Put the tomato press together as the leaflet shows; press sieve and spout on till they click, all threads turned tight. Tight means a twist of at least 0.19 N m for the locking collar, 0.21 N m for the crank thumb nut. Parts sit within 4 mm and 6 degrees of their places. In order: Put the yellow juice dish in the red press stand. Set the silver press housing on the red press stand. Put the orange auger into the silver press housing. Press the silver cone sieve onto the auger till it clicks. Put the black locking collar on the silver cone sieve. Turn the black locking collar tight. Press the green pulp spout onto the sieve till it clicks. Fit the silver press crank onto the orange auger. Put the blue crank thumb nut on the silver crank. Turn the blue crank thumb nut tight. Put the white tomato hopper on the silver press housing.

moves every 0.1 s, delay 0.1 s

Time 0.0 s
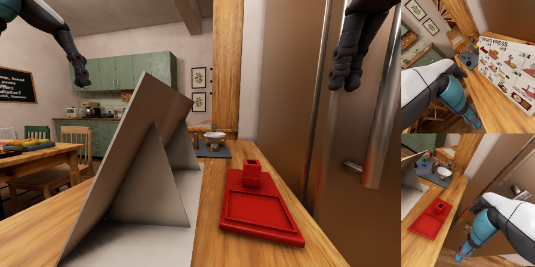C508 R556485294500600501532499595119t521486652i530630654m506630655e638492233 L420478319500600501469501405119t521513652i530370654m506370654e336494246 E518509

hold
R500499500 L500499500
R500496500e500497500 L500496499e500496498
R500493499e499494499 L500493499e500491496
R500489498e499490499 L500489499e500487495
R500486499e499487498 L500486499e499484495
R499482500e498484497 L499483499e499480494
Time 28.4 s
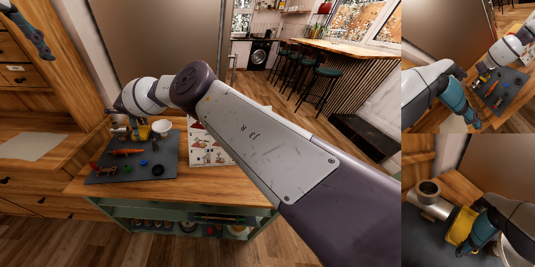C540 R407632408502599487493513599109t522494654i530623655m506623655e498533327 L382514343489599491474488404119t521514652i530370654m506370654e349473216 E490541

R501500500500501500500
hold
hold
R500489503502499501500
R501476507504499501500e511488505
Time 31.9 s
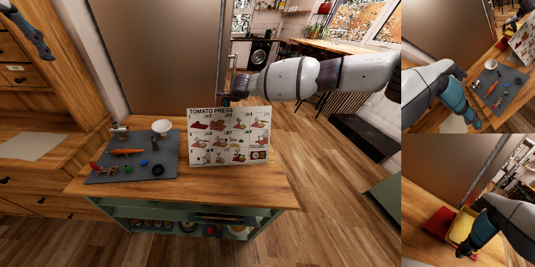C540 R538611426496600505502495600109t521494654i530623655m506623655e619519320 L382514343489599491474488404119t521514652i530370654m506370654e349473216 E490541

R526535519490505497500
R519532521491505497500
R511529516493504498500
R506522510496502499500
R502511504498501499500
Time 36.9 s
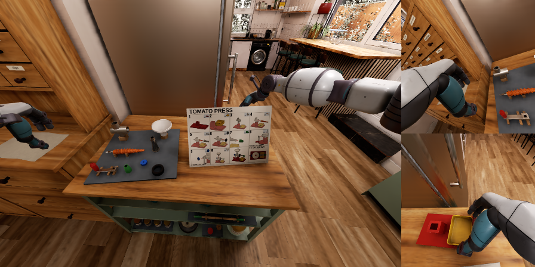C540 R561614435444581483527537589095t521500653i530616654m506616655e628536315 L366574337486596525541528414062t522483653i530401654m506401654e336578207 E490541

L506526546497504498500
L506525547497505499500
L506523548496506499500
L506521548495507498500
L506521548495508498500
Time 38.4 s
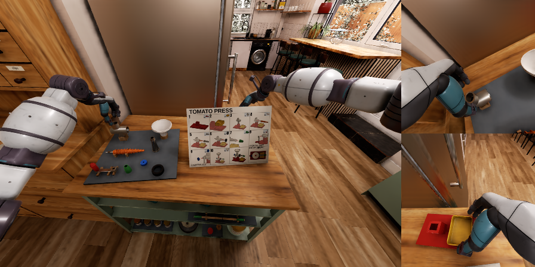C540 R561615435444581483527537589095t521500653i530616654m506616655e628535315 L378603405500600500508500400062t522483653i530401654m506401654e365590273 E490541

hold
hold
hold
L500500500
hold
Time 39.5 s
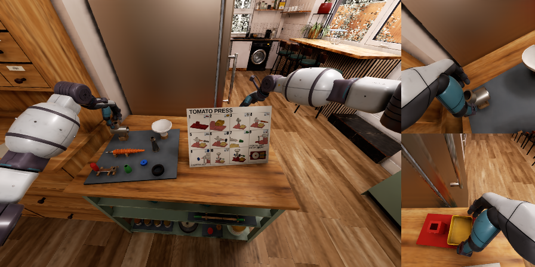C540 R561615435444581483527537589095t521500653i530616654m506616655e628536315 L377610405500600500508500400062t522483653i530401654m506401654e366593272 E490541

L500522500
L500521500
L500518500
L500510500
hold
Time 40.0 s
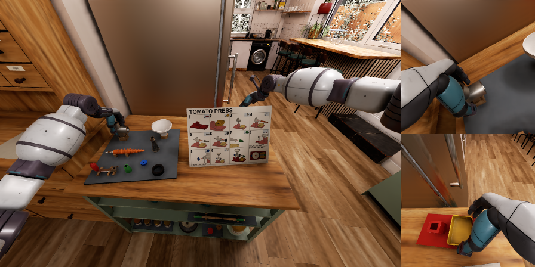C540 R561615435444581483527537589095t521500653i530616654m506616655e628536315 L377621405499600500508500400062t522483653i530401654m506401654e367598269 E490541

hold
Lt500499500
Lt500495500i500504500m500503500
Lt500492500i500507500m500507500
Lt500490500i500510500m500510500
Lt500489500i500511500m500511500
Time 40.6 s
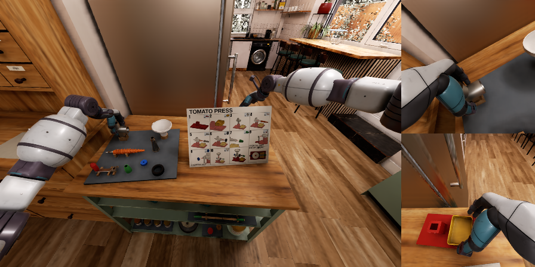C540 R561615435444581483527537589095t521500653i530616654m506616655e628536315 L377622405499600500508500400055t522479653i530404654m506404654e367598269 E490541

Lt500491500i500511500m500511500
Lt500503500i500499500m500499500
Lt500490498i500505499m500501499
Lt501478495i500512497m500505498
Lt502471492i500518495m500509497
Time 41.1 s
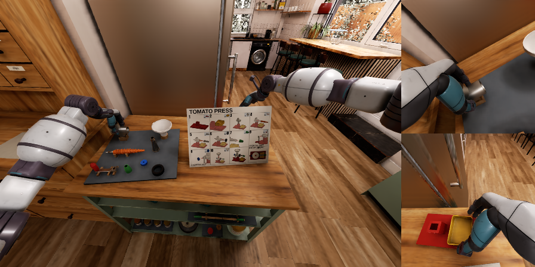C540 R561615435444581483527537589095t521500653i530616654m506616655e628536315 L377622405499600500508500400041t522473653i530412655m506411654e367598269 E490541

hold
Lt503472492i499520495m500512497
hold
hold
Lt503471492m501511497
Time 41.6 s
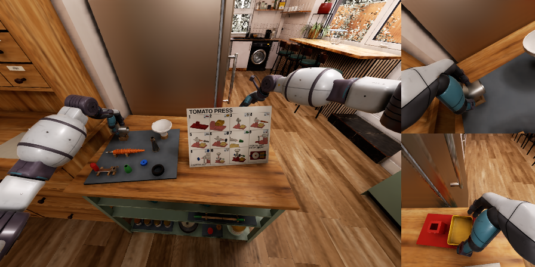C540 R561615435444581483527537589095t521500653i530616654m506616655e628536315 L377622405499600500508500400038t522471653i529413654m505413654e367598269 E490541

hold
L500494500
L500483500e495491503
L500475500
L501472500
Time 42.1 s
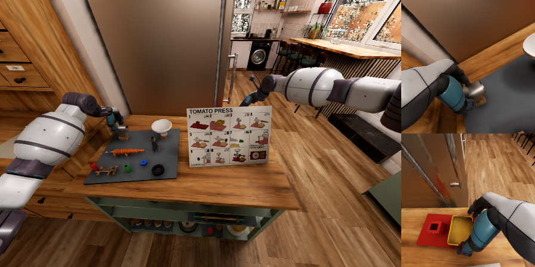C540 R561615435444581483527537589095t521500653i530616654m506616655e628535315 L377618405499600500508500400038t522471653i529414654m506413654e367597269 E490541

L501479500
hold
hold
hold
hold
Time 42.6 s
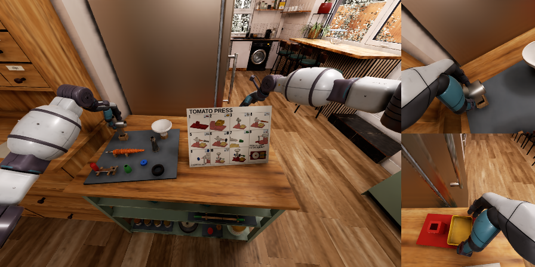C540 R561614435444581483527537589095t521500653i530616654m506616655e628535315 L377611405499600500508500400038t522471653i529414654m506413654e366593271 E490541

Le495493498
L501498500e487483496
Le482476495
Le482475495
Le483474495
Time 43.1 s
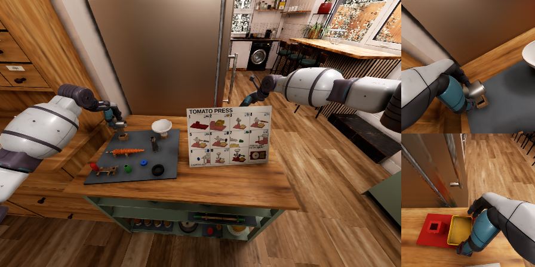C540 R561615435444581483527537589095t521500653i530616654m506616655e628535315 L377612405499600500508500400038t522471653i529414654m506413654e361588270 E490541

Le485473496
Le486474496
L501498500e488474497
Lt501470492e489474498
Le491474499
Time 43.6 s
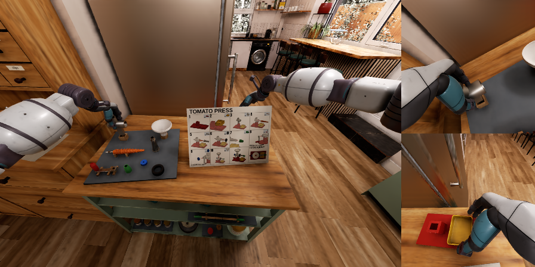C540 R561614435444581483527537589095t521500653i530616654m506616655e628536315 L377612405499600500508500400038t522471653i529414654m506413654e354574268 E490541

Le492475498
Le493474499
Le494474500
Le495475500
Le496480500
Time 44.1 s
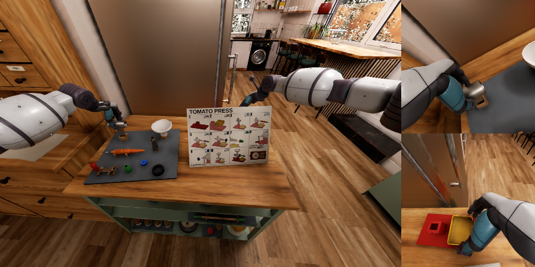C540 R561615435444581483527537589095t521500653i530616654m506616655e628536315 L377612405499600500509500400038t521471653i529414654m506413654e350560268 E490541

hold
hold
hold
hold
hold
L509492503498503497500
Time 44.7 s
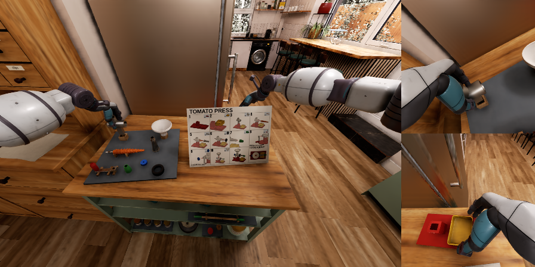C540 R561614435444581483527537589095t521500653i530616654m506616655e628535315 L377611405499600500509500400038t521471653i529414654m506413654e349555268 E490541

L518484506495505495500
L529476510493507493500
L538473512492509491500e519490528
L544475513492509491500e523490531
L545477513492508492500e526492532
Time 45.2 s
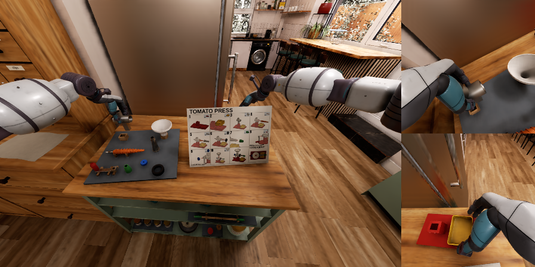C540 R561614435444581483527537589095t521500653i530616654m506616655e628535315 L389603408509599490498491400038t521471653i529414654m506413654e354552277 E490541

L547482512493507493500e527494531
L549484512495506494500e527495529
L550487512496505495500e527496527
L550490512496505496500e529498526
L551492511497504497500e529498525
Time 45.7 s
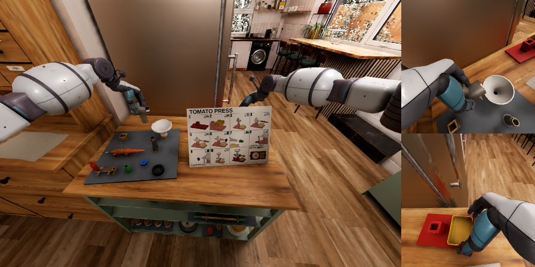C540 R561615435444581483527537589095t521500653i530616654m506616655e628536315 L415594414519595477483480403038t521471653i529414654m506413654e369549293 E490541

L552492511498503497500e529497524
L551494511499503498500e529497522
L552496511499503498500e530498520
L552497510500502499500e530498520
L552499510e530498518
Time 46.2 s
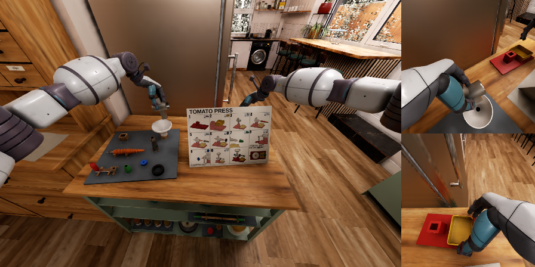C540 R561615435444581483527537589095t521500653i530616654m506616655e628536315 L443591420522593472476477406038t521471653i529414654m506413654e385548305 E490541

L552500510501501501500e531498517
L552500510502501501500e532498516
L553501510503500501500t503470491e532498515
R500499500 L553501510504499502500e532496514
L552504510504499503500e534497513
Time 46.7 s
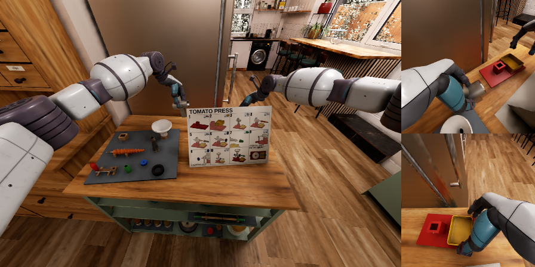C540 R561614435444581483527537589095t521500653i530616654m506616655e628535315 L472591426520594473474479406038t521471653i529414654m506413654e402547314 E490541

L552504510505499504500e536496513
L553504510506498504500e537496512
L553506510507497505500e539497511
L552506510508496506500e541496510
L552507510508496507500e544494508
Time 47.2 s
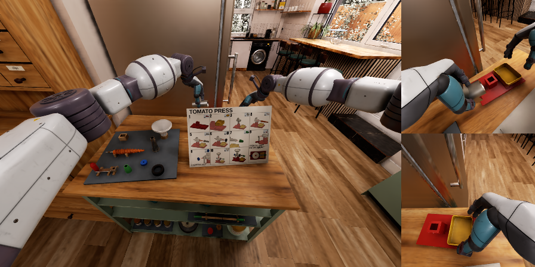C540 R561615435444581483527537589095t521500653i530616654m506616655e628535315 L500594432514597482479485403038t521471653i529414654m506413654e423545321 E490541

L550506509509496508500e545493507
L546507509510495509500e544495504
L534509507509496507500e534498502
L521510504506497504500
L508506502503499502500
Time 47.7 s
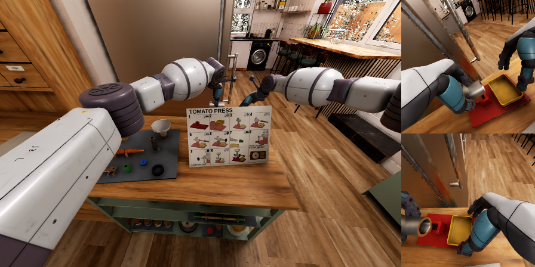C540 R561615435444581483527537589095t521500653i530616654m506616655e627535315 L524599438501600498488498401038t521471653i529414654m506413654e446543324 E490541

hold
hold
L500499499
hold
hold
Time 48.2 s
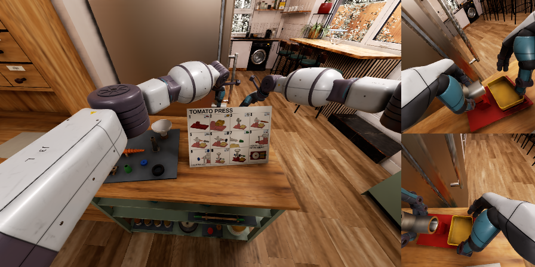C540 R561615435444581483527537589095t521500653i530616654m506616655e628536315 L526601438499600500488500401038t521471653i529414654m506413654e449544324 E490541

hold
hold
hold
hold
L499502503498499501500
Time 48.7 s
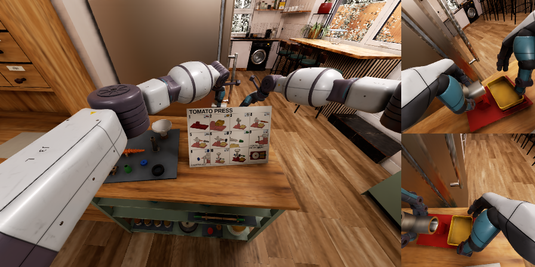C540 R561615435444581483527537589095t521500653i530616654m506616655e628536315 L526601438499600500488500401038t521471653i529414654m506413654e449544324 E490541

L497504505497499501500
L499503503498500501500
hold
L500498500
hold
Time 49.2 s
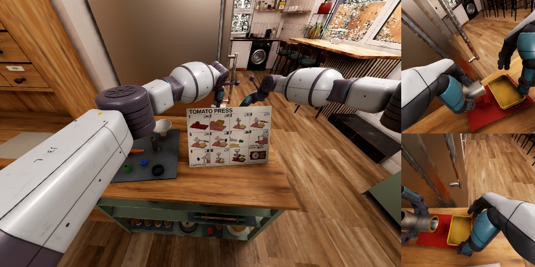C540 R561615435444581483527537589095t521500653i530616654m506616655e627536315 L526602440498600497489497401038t521471653i529414654m506413654e453544324 E490541

hold
hold
hold
L501500500499500500500
L501502500
L501503499
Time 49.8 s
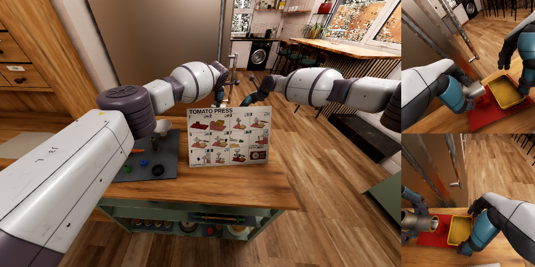C540 R561615435444581483527537589095t521500653i530616654m506616655e628536315 L526603440498600496489496401038t521471653i529414654m506413654e453544324 E490541

L499503500
L499504500
L500504500
L500504500
L500504500
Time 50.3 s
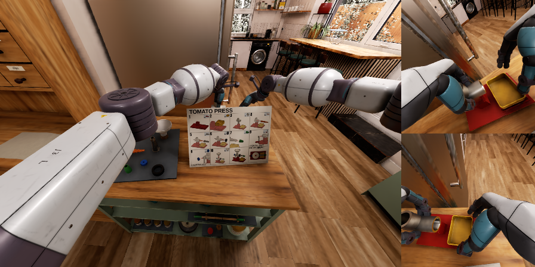C540 R561615435444581483527537589095t521500653i530616654m506616655e628536315 L526605440498600496489496401038t521471653i529414654m506413654e454546324 E490541

L500504499
L500504499
L500504500
L500504500
L500504500
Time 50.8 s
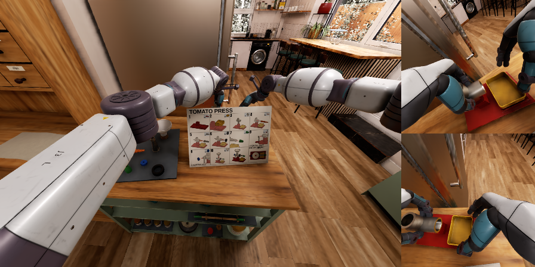C540 R561615435444581483527537589095t521500653i530616654m506616655e628536315 L526608440498600496489496401038t521471653i529414654m506413654e454547324 E490541

L500504500
L500504499
L500503499
L500503500
L500503500
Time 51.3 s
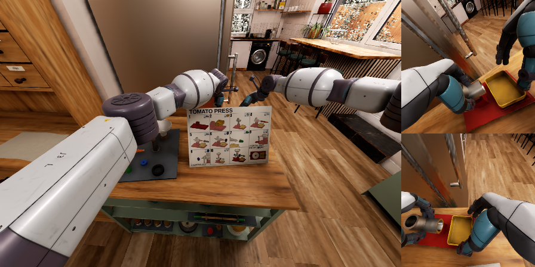C540 R561615435444581483527537589095t521500653i530616654m506616655e628536315 L526611440498600496489496401038t521471653i529414654m506413654e454549323 E490541

L500502500
hold
hold
L501501499t502477494i501514497m500508498
Lt501492498i500505499m500503499
Lt500501500i499500500m500499500
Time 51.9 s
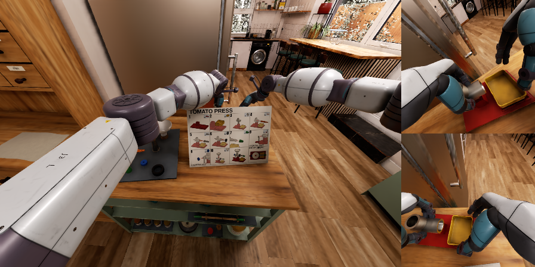C540 R561615435444581483527537589095t521500653i530616654m506616655e628536315 L526612440498600497489496401038t521472653i530414654m506413655e455550324 E490541

L500501500i499499500
Li500499500
Lt501500500i500499500m500499500
Lt501502500i500497500m500497500
Lt500507500i500493500m500493500
Lt500510500i501492500m500492500
Lt500506500m500495500
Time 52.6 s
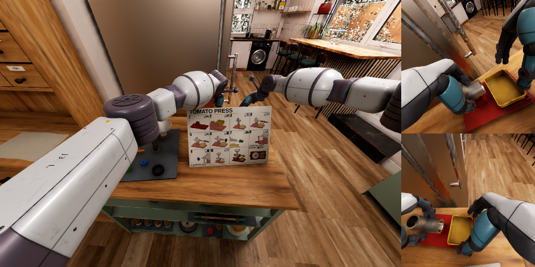C540 R561615435444581483527537589095t521500653i530616654m506616655e628536315 L526612440498600496489496401048t522476653i529408655m506408655e454550324 E490541

Lt500502500
hold
Lt500499500
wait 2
L501488501
L501475501e499484501
L500465501
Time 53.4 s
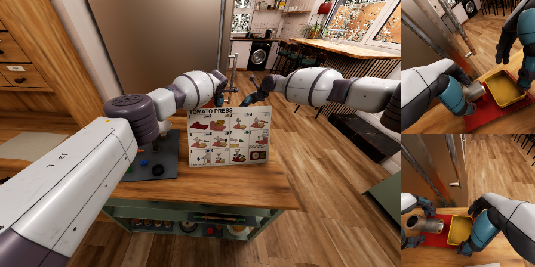C540 R561615435444581483527537589095t521500653i530616654m506616655e628536315 L526610440498600496489496401058t521481653i530403655m506403655e455549323 E490541

R499500499 L497462501
R497501497499499497500 L489458501500501500500
R494503495499497493500 L480456500500502500500
R490503493499496489500 L472455500500503500500e474476500
R489504492498495488500 L468456499500503500500e471475498
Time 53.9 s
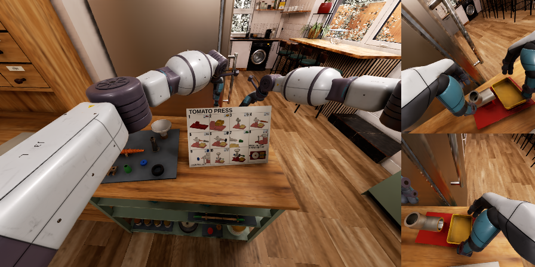C540 R560615434448583481527537589095t521500653i530616654m506616655e626534316 L522589440498600497488497401058t521481653i530403655m506403655e449538324 E490541

R488503491498495488500 L467456499501503500500
R490505491498495487500 L466458499501503501500
R490504492498495488500 L465459499500503501500
R489505491498494488500 L465459499500503500500
R490505491498495488500 L463461499500503500500e476480494
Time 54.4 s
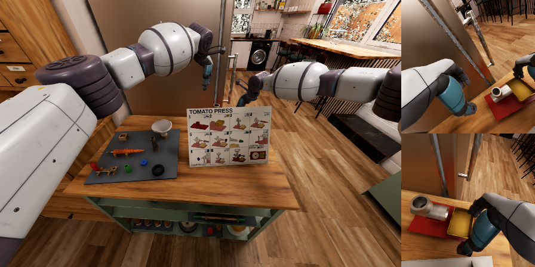C540 R556618429470592475527534590095t521500653i530616654m506616655e620529321 L504566440497600499482498402058t521481653i530403655m506403655e434527323 E490541

R488505491498495488500 L462461498500504501500
R489507491498495488500 L460462498501504501500
R490510492498495488500 L460465498501503500500
R494515495498497492500 L458465499501503500500
R498521498 L458467499500503501500e481483491
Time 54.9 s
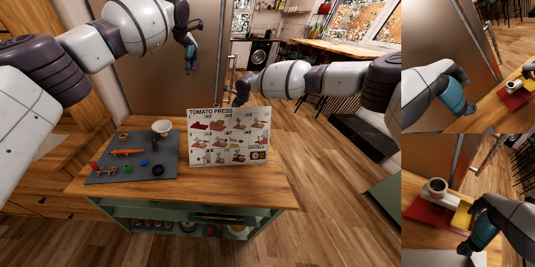C540 R551622424493595470526531592095t521500653i530616654m506616655e612525325 L483545439496600501476500403058t521481653i530403655m506403655e420519319 E490541

R504520499500499499500 L457471499500504501500
R506514499 L460474498501504501500
R505505499500500500500 L465480498501503501500
R504502499 L474488498500503500500
R504500500 L486496500500502500500
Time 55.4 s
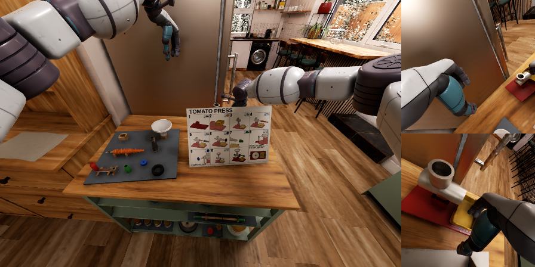C540 R552629423497595469525531592095t521500653i530616654m506616655e610528326 L463530438495600502470501405058t521481653i530403655m506403655e410512314 E490541

R504501500
hold
L501500500
R498499500e497496501
R495499500
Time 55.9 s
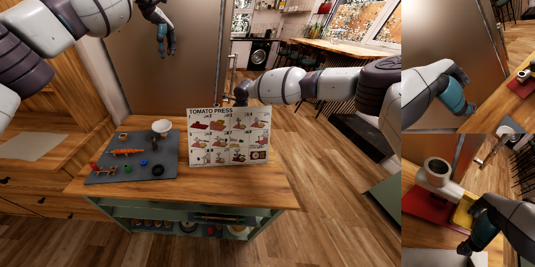C540 R554629423497595469525531592095t521500653i530616654m506615655e611528326 L458529437495600503467501405058t521481653i530403655m506403655e408512314 E490541

hold
R498501500
R500500501
hold
hold
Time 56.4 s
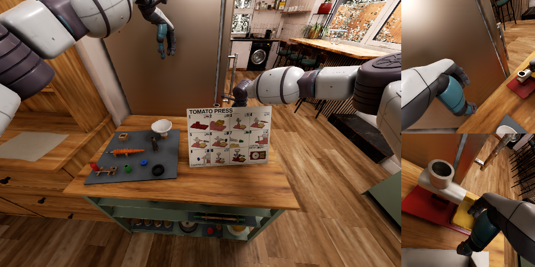C540 R552630423497595469525531592095t521500653i530616654m506615655e610527326 L457529438495600503468501405058t521481653i530403655m506403655e408512314 E490541

hold
R499488500t500502500i500498500m500498500
R499476500t500506500i500494500m500495500
R496465498501500499500t500509500i500491500m500492500
R492461495502500498500t500511500i500490500m500490500
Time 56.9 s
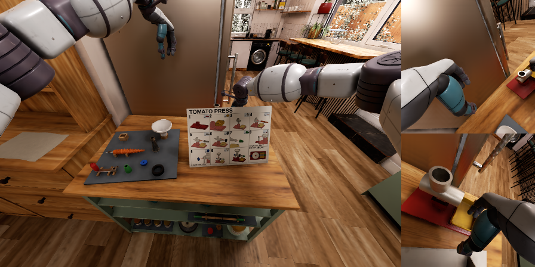C540 R552624423496595469525531592090t521503653i530613654m506613655e611525325 L457529438495600503468501405058t521481653i530403655m506403655e408512314 E490541

R484456493505500496500t500511500i500489500m500489500e499472496
R476455490506500495500t500511500i500489500m500489500e494469497
R470456489506500494500t500510500i500489500m500489500
R466460489506499494500t500509500i500489500m500489500
R462464490507499494500t500508500i500495500m500495500
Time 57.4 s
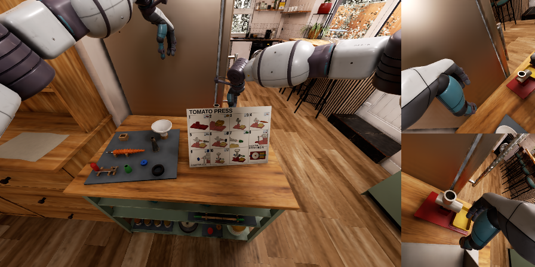C540 R543602420503598478527520594057t522519653i530596654m506597655e610512324 L457529438495600503468501405058t521481653i530403655m506403655e408512314 E490541

R459469490507499494500t500502500i500496500m500496500
R455475490506499494500t500502500e468477507
R452480490506499495500i500498500
R449485490505498496500t500506499i500495499m500497499
R448491490505498497500t499500500i501500500m500499500
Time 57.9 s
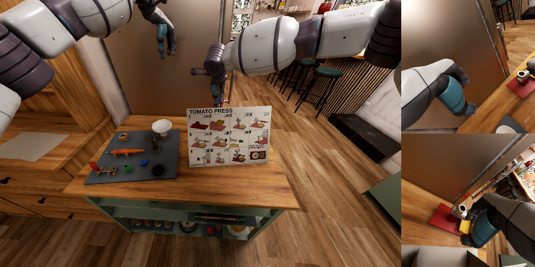C540 R520586415514599491527505596043t522526653i530589654m506589655e596499326 L458529438495600502468501405058t521481653i530403655m506403655e408512314 E490541

R448496491505498497500t500500501i500502500m500501500
R449501490504498497500t500499500e458494509
R449505490503498498500m500501500e457496508
R449508490503497499500
R450511489503497500500
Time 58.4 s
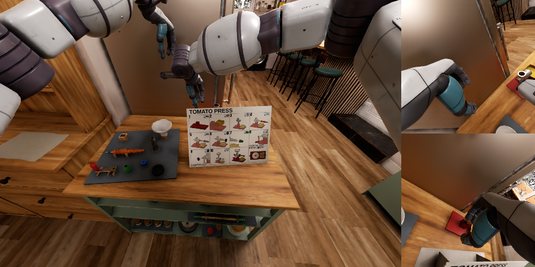C540 R493584410519598500523495597042t521527653i530589654m506589654e574495331 L458529438495600503468501405058t521481653i530403655m506403655e408512314 E490541

R451512489503497500500
R451515489502497500500
R451517488502496501500
R453519488502496501500 L500500500
R454519487501496501500e463511502
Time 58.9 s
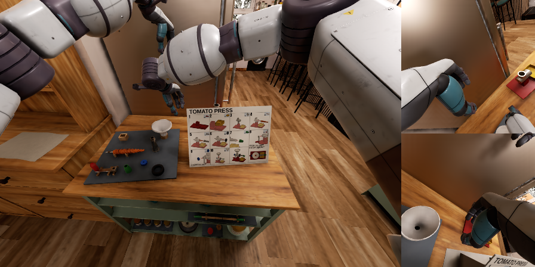C540 R466591404519598506517491598042t521527653i530589654m506589654e553500335 L458528437495600503468501405058t521481653i530403655m506403655e408512314 E490541

R455521486500496502500e465512501
R456521485500496503500
R457523483500496503500
R458524482500496503500
R459525481500495503500
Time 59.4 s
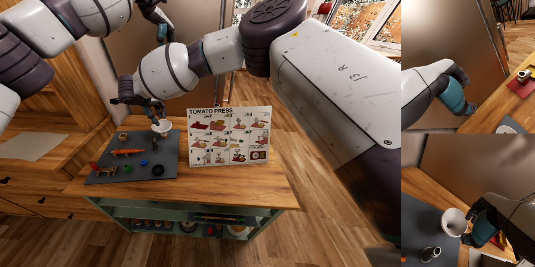C540 R441602396515599507510491599042t521527653i530589654m506589654e534508336 L458528437495600503468501405058t521481653i530403655m506403655e408512314 E490541

R460524479499494504500
R461525476498494505500e483526501
R464525475498494505500e491543505
R468526474498494505500e496550506
R471524474497494506500e499547504
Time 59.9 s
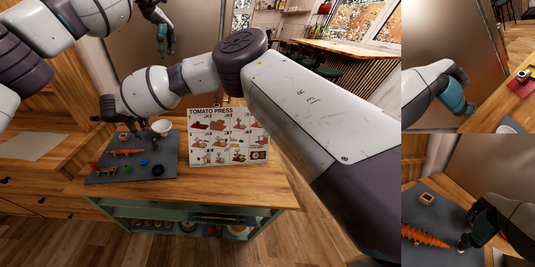C540 R419616384508600506500494600042t521527653i530589654m506589654e523523336 L458528437495600503468501405058t521481653i530403655m506403655e408512314 E490541

R478518478498495505500e499535502
R485512484499496504500e500526501
R492507491499498502500e501515500
Re500506500
hold
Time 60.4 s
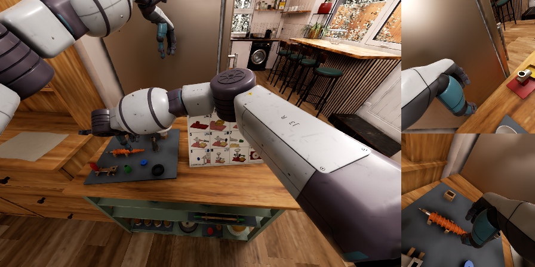C540 R408624374501600503493497600042t521527653i530589654m506589654e522539337 L458528437495600503468501405058t521481653i530403655m506403655e408512314 E490541

R500501499
hold
hold
hold
R500508500
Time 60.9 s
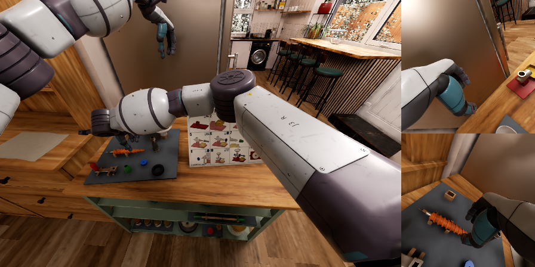C540 R408624374500600502493498600042t521527653i530589654m506589654e522540337 L458528437495600503468501405058t521481653i530403655m506403655e408512314 E490541

R500517500e502519499
R501522500e504529499
R501521500501500501500e503524499
R501520500e500516499
R500516500
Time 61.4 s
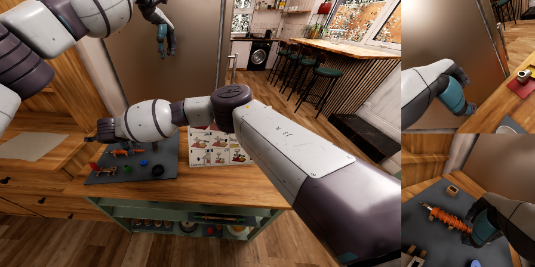C540 R408634373500600503493497600042t521527653i530589654m506589654e522549337 L458529438495600503468501405058t521481653i530403655m506403655e408512314 E490541

R500510500
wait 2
R500500500
Rt500501500i500499500m500498500
Rt500504500i500496500m500495500
hold
